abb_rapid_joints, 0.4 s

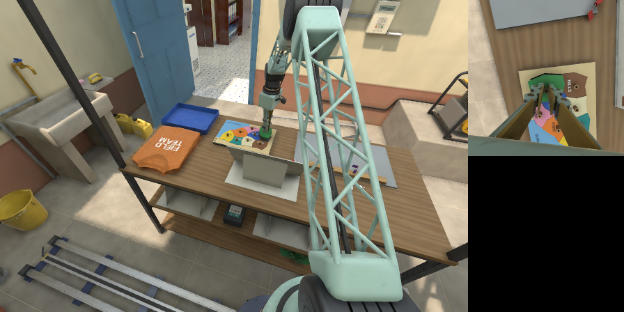R joints 18 59 76 0 45 -56, 931 -290 80, 0 0 -100, -62 78 0, 14. Torso joints 224. Base. Camera 57 186 826, 67 -21 -71, -30 -95 0
MoveAbsJ [17.8,59.1,75.7,-0.1,45.2,-56.3], vmax, fine, tool0;
g_MoveTo 13.5;
Set_torso [224.1];
Set_base [0.0,0.0,0.0];

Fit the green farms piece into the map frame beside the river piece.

MoveAbsJ [17.8,59.8,76.0,-0.2,44.2,-56.2], vmax, fine, tool0;
g_MoveTo 0.0;
